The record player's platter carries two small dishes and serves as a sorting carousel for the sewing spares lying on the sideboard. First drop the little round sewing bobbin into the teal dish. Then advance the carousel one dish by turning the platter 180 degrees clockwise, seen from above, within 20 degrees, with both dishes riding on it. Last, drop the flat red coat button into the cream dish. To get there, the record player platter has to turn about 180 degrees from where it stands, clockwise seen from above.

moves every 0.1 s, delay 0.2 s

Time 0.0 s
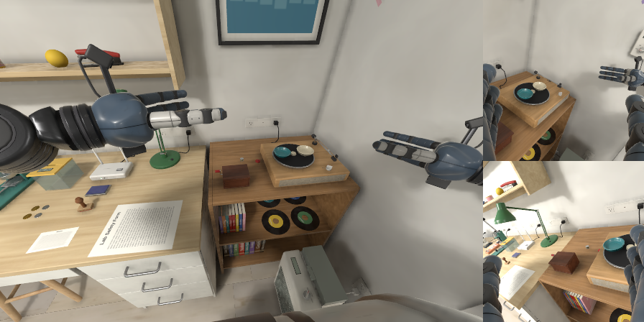C538 R592557337430507571569534564126t500425645i523574647m500574647r477574647e638582222 L481530324579507560561482422126t500576645i523426647m500426647r477426647e370508247

hold
Ri500503499r500503499
Ri500511495r500511495
Ri500517491r500517491
Ri500519489r500519489
Ri500516489r500516489
Ri500512491r500512491
Ri500508493r500508493
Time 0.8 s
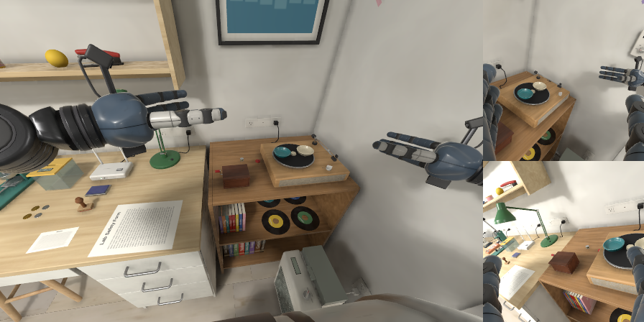C538 R592557337430507571569534564126t500424645i523596634m500574647r477596634e638582222 L481530324579507560561482422126t500576645i523426647m500426647r477426647e370508247

Ri500505496r500505496
Rt500501500m500499500
R495500505500500499500t500509500m500491500 L498500502
R488500512499499498500t500512500m500488500 L493500504
R479500523498499495500t500511500m500489500 L490500506
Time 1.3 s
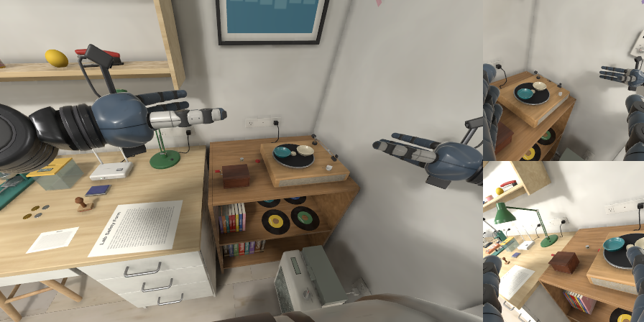C538 R590558339430508571569533565121t500429646i523603629m500568647r477603629e639581223 L480530325579507560561482422126t500576645i523426647m500426647r477426647e370508247

R470500533496498492500t500509499m500490499 L489500507
R464500539496497490500t500507499m500489499 L490500507
R462500542495497488500t500506500m500489500 L490500507
R461500542494497487500t500507500m500488499 L490500507
R461500542494497486500t500507500m500487494 L489500507
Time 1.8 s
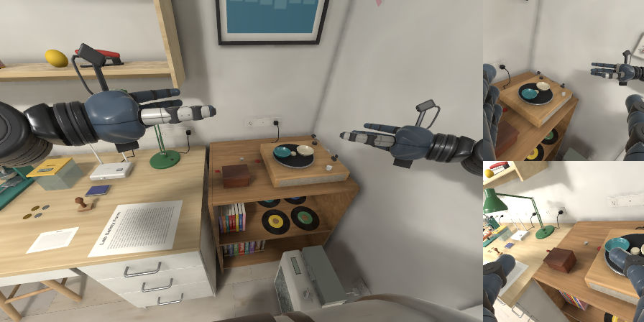C538 R574558357429525566570527566091t500442645i523603629m500550647r477603629e646558243 L475530328579507560561482422126t500576645i523426647m500426647r477426647e367513245

R464501544494497485500t500508500m500488490e478419561 L491501508
R462501544494497485500t500509500m500487486 L490500507
R459500543494497485500t500509498m500490490 L488499506
R460499543494497486500t500509494m500497494 L489500506
R460499543494497486500t500510491m500498498 L490500507
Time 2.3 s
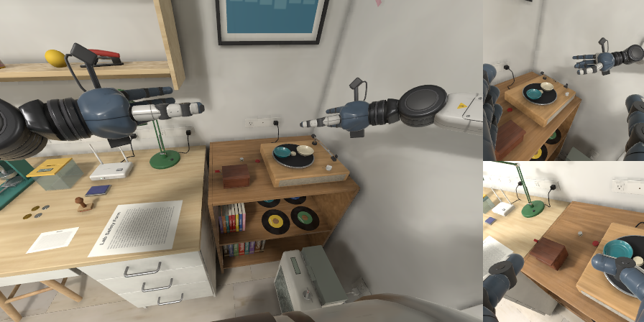C538 R556559377434547558571516568062t500452645i523603629m500531633r477603629e634521275 L470530332579507561561482423126t500576645i523426647m500426647r477426647e364520244

R460500543495497487500t500510488e441473551 L490500507
R460500542496498488500t500511491m500498499 L490500506
R462500540496498489500t500507499i500497503m500491497r500497503 L489500506
R468499533497498492500t500496503i500500501m500499500r500500501e453505534 L490500506
R477500524498499495500t500499498m500502501 L490500507
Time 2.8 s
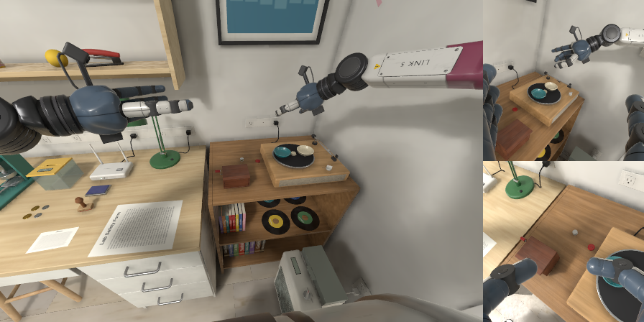C538 R536559398443567548570507571042t500467632i523602629m500527630r477602629e605509300 L465530335579507560561482423126t500576645i523426647m500426647r477426647e362526243

R487500514t500501495i500501499r500501499 L493500505
Rt500504495
Rt500503499i500499500m500493498r500499500
Rt500507499i500497503m500486494r500497503
Rt500502499i500502498m500499500r500502498
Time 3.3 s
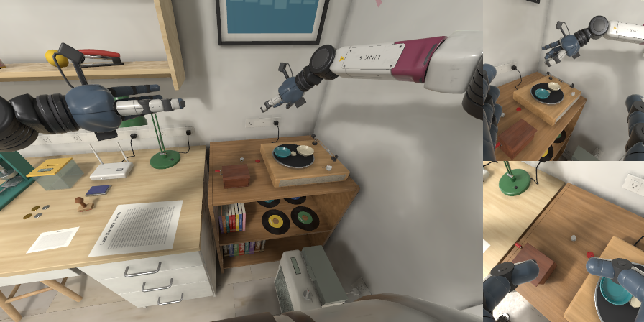C538 R529560405446570547569506572039t500469630i523599632m500525630r477599632e595512307 L461530337579507561561482423126t500576645i523426647m500426647r477426647e361529243

Rt500500499m500507502
R500500500
R501500500
Rt500499500
hold
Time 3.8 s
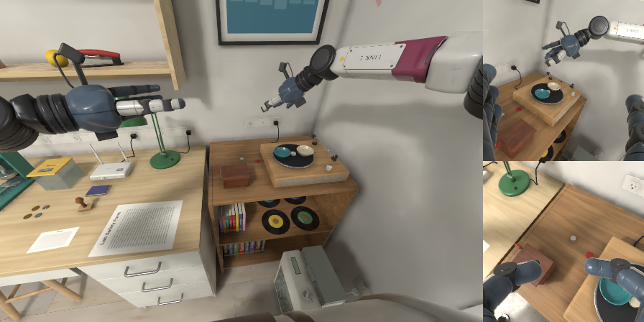C538 R529560405446570547569506572041t500470629i523602629m500529630r477602629e595512306 L462530337579507560561482423126t500576645i523426647m500426647r477426647e361529243

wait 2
R500503501 L500502501
R500509501500500499500e505514504 L500508502e499505502
R500517502499500499500e509525507 L499515502499500500500e499510502
R500525502e512532509 L499522503e498515503
R500527503e513532509 L500526504499500500500e497518505
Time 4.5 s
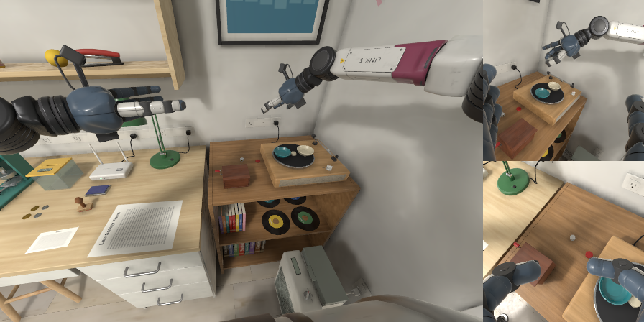C538 R530561403447571546569505572042t500470629i523603629m500529630r477603629e597513305 L462531335579508561561482423126t500576645i523426647m500426647r477426647e361527241

R500530501499500500500e513533509 L501529501e496522506
R500532501e512533510 L500531501499500500500e496523506
R499529502e512530509 L499528502e496521505
R499524501e512527508 L500523502e496519505
R500523499e512527508 L500523500e496520505
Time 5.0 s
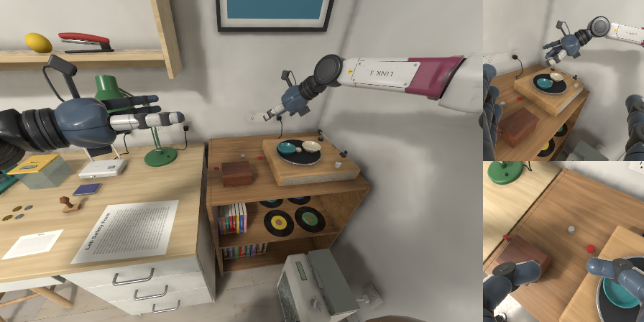C538 R531565394447572545570506571042t500470629i523603629m500529630r477603629e605519300 L463534326579509560561480423126t500576645i523426647m500426647r477426647e361527234

R500523500e511526508 L500523500e496519504
R500521501e509524508 L500521501499500499500e497518504
R500518500e508521507 L500522503e497518506
R500516499e507519506 L500525506497500500500e498518509
R500517500e508521507 L498535511495500500500e498523514
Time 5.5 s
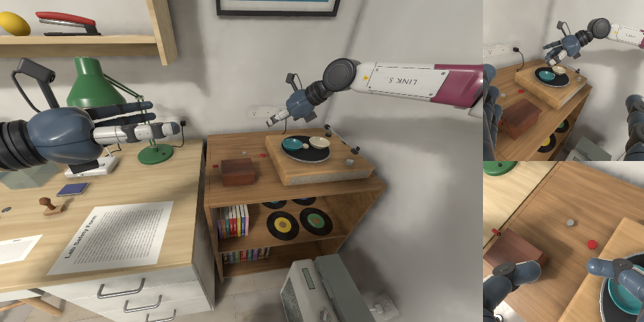C538 R532564382447571546570506571042t500470629i523603629m500529630r477603629e612519293 L464534316579509561561479423126t500576645i523426647m500426647r477426647e361524226

R500519500e509524508 L498544515493501499500e497528518
R500518500e509524507 L498546516493500499500e497528519
R500515499e509524507 L498547515493500499500e497529520
R500516498e510527507 L498553515492500499500e497532521
R500516499501499501500e510527506 L498552515491500498500e497531520
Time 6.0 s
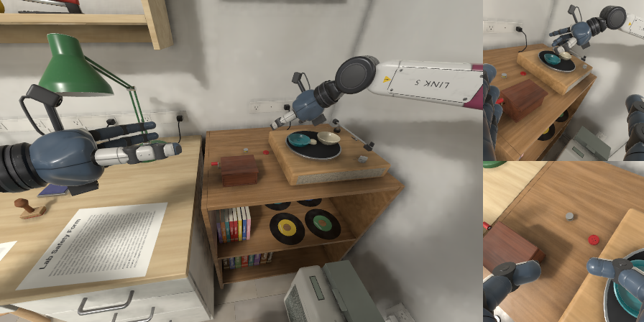C538 R534560370447571546570506571042t500470629i523603629m500529630r477603629e618517284 L465544311579515559560469427126t500576645i523426647m500426647r477426647e361524222

R500510498e509524505 L499539511493500499500e498524515
Re506516503 L500523505e499515509
R500498498501500500500e502507503 L500511502499500500500e500506504
R500497499
L500501499
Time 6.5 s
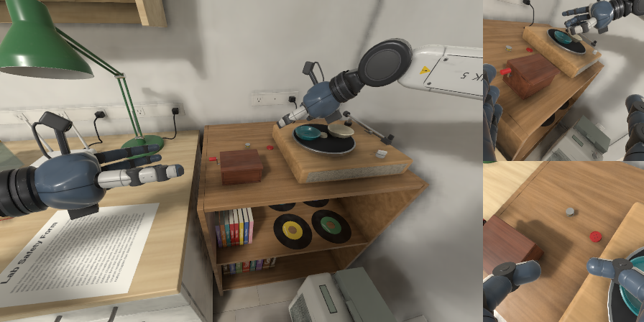C538 R535553361446570547569505572042t500470629i523603629m500529630r477603629e623517278 L466549307580519557560462429126t500576645i523426647m500426647r477426647e361524221

hold
hold
hold
R494503506500500499500
R486505514499500498500
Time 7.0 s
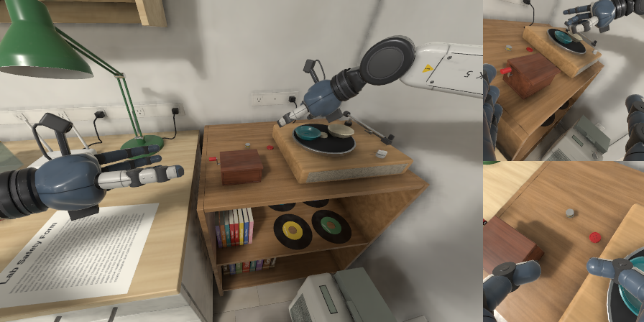C538 R535552361446570547569505572042t500470629i523603629m500529630r477603629e623517278 L466549307580519557560462429126t500576645i523426647m500426647r477426647e361525221

R477508524498499496500
R472509530497498494500
R468510535497498492500
R466512536497498491500
R466517535497498491500
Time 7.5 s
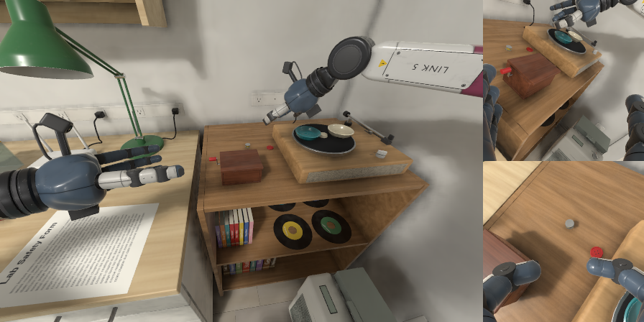C538 R524556374451576542568502574042t500470629i523603629m500529630r477603629e606515291 L466549307580519557560462429126t500576645i523426647m500426647r477426647e361525221

R469524533497498491500
R475534527497498491500
R481541521497498491500
R488544513498499493500
R494542506499500495500
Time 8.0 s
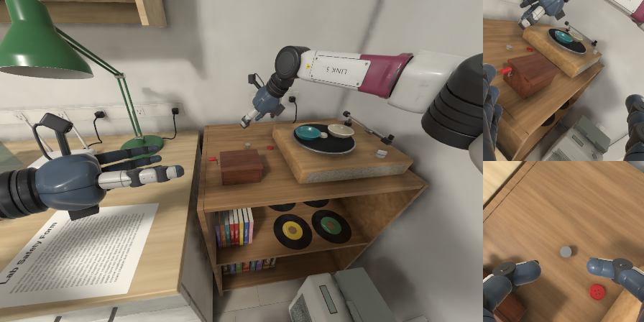C538 R509573389463587534564497577042t500470629i523603629m500529630r477603629e577522303 L466550307580519557560462429126t500576645i523426647m500426647r477426647e361525221

R499534502500500497500
R501523501
R500512500
hold
hold
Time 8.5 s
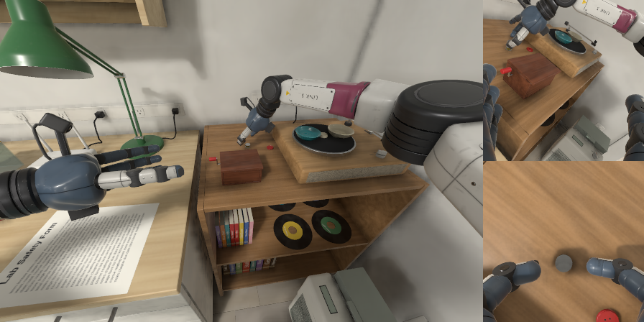C538 R508586390466588533563495577042t500470629i523603629m500529630r477603629e572529305 L466550307580519557560462429126t500576645i523426647m500426647r477426647e361525221

Rt500503500m500496500
R500502501t500503499i500498501m500497499r500498501
R501505501t500503500i500501500m500497500r500501500
R500506501t500502500i500499501r500499501
R501506501i500498502m500499500r500498502
R500505500t500499500i500500501m500499500r500500501
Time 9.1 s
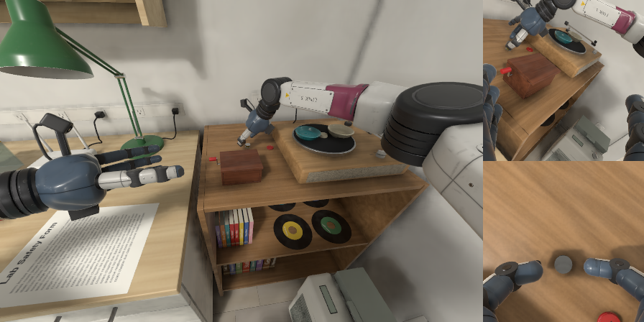C538 R508587391466588533563495577036t500472629i523602629m500526630r477602629e572530305 L466550307580519557560462429126t500576645i523426647m500426647r477426647e361525221

R501506500t500501500i500498502m500497500r500498502
R500506501500500499500t500500499i500501499m500499500r500501499
R500506501t500502500i500499500m500498500r500499500
R500505500t500503500i500503497r500503497
R501505500t500501500i500503497m500498500r500503497
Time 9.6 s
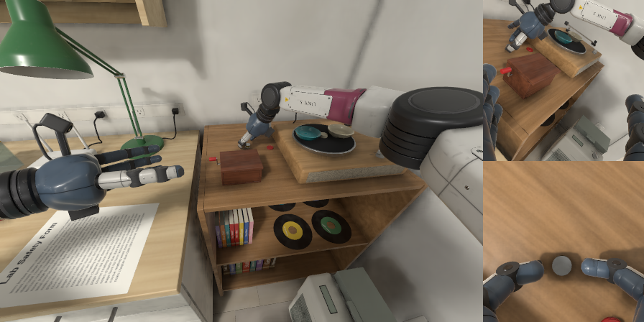C538 R508590391467588533563495577033t500473629i523599632m500524630r477599632e572531306 L466550307580519557560462429126t500576645i523426647m500426647r477426647e361525221

R500505500t500502500i500505496r500505496
R500506500i500504497m500498500r500504497
R500506500i500504496m500500501r500504496
R500506500i500501499m500498500r500501499
R500506500i500502498m500501500r500501499
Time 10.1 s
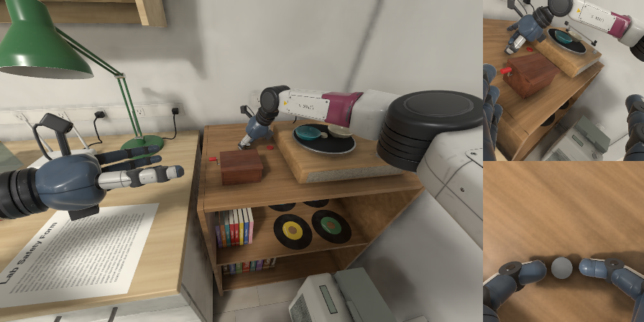C538 R508593391467588534563494577029t500475629i523601631m500522630r477601630e572532306 L466550307580519557560462429126t500576645i523426647m500426647r477426647e361525221

R500500500r500501499
Ri500501499
Rt500500501
hold
hold
